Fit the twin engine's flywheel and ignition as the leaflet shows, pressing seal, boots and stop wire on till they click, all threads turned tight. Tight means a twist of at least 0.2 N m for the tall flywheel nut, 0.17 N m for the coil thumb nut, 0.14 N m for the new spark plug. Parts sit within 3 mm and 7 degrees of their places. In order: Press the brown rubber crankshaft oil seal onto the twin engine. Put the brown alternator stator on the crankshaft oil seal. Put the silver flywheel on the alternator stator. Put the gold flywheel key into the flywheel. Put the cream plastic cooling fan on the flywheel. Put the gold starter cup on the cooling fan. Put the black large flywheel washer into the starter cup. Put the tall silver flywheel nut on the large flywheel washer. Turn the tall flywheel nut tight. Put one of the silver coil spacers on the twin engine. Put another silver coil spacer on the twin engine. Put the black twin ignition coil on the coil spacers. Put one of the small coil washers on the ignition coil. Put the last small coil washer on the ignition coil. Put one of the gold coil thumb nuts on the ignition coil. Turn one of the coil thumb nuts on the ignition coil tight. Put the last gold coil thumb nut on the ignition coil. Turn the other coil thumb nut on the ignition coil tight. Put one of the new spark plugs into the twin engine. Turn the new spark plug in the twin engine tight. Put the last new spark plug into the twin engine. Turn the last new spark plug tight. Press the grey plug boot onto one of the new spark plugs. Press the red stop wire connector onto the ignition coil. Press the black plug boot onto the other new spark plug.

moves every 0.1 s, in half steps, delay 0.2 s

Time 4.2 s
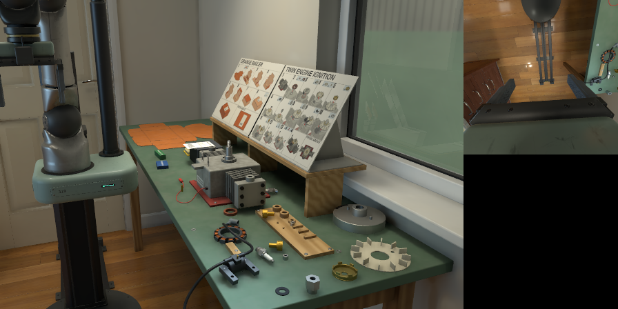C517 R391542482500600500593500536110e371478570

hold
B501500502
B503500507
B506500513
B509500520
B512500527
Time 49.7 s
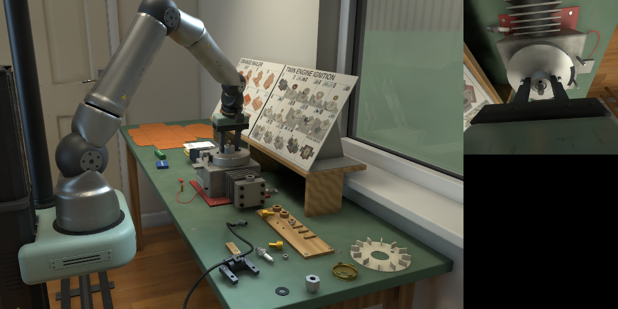C517 R497601593493598519407500463041e456495521

hold
hold
hold
R500500500500500500510
R500500500500500500507
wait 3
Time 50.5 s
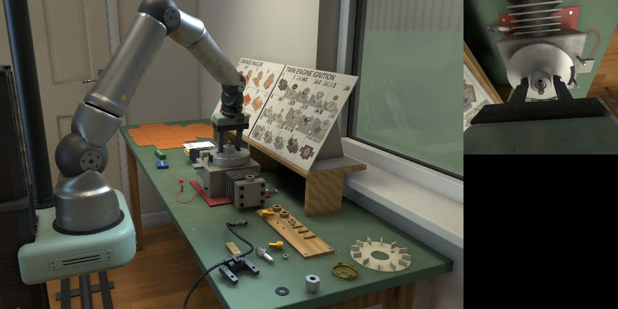C517 R497601594493598519407500463051e456495521

hold
R500492498
R500472496
R498456486500510500500
R496454462496532500500
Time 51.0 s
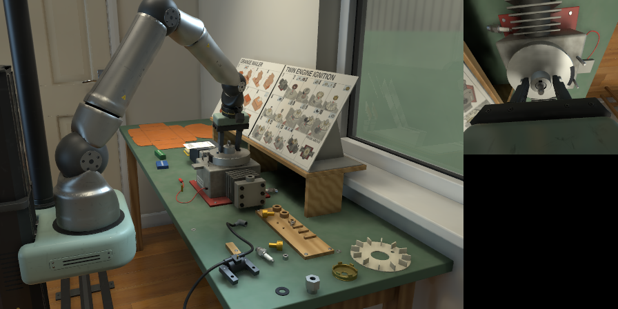C517 R497601593493598519407500463048e456495521

R484466452494554500500
R454490466492570500500
R426512484490580502500
R410522494490582502500
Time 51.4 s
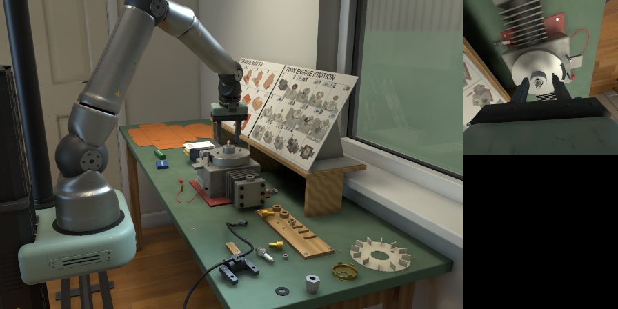C517 R496592587497598518401500485048e448489516

R406526498490582504500
R406530502490582506500
R414538508492582506500
R424552514492582508500
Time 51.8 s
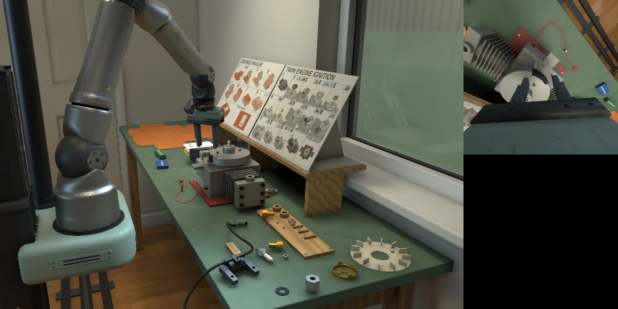C517 R478596584504599510411499545048e435485516

R438566518494580508500
R452578522496576508500
R464578520496562508500
R482564514498534504500
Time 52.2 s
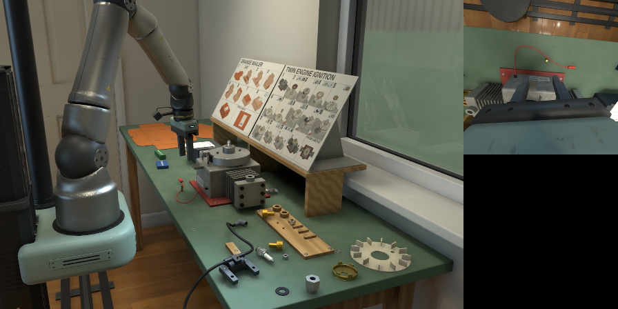C517 R461607587503600502453500588048e429487526

R496544504
R500520500
R500504500
hold
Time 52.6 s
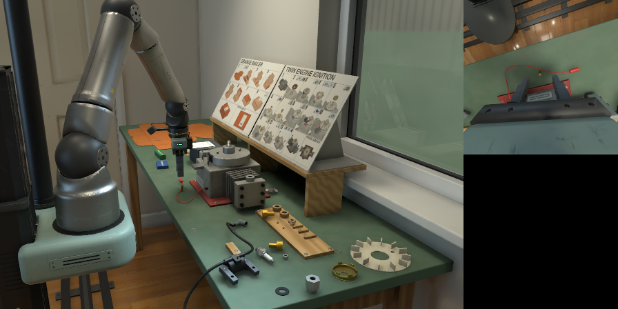C517 R456621590500600500481500598048e430494537

R500500500
R504506500500500500470
R512516500500502500500
R516528500
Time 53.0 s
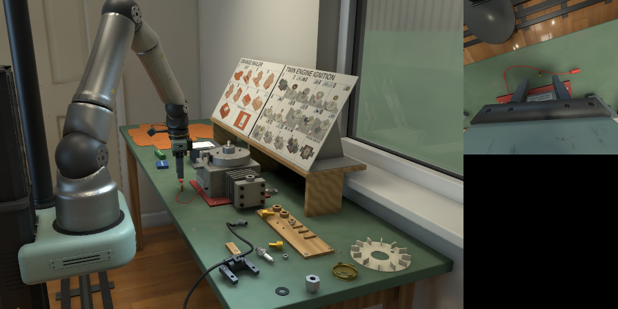C517 R456622590500600500481500598048e430494537

R508536500
R502538500
R500532500
R500522500
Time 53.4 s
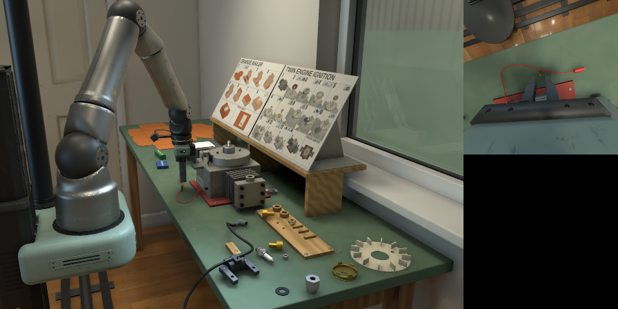C517 R458628590500600500482500598018e432497540

hold
hold
hold
R500500500500500500482
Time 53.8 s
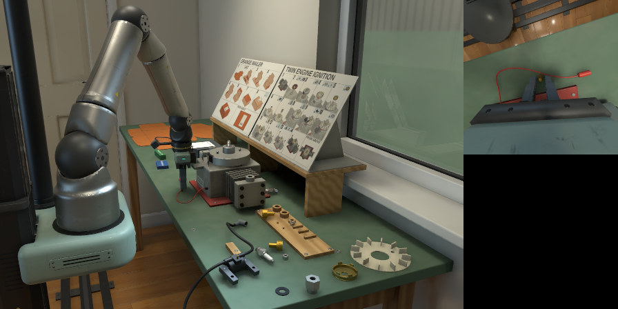C517 R458632590500600500482500598018e434500543

hold
hold
hold
hold
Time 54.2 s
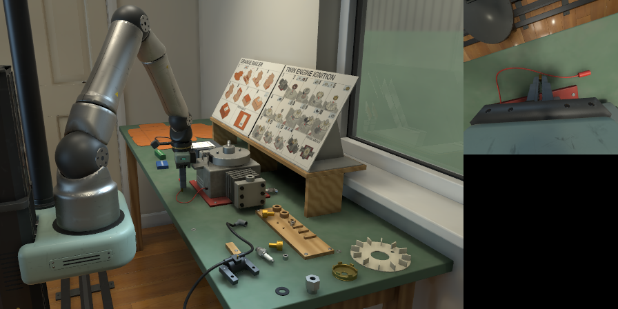C517 R458632589500600500482500598005e434500543

hold
R500476500
R500452500500502500500
R502432496500514500500
R508422492500528500500
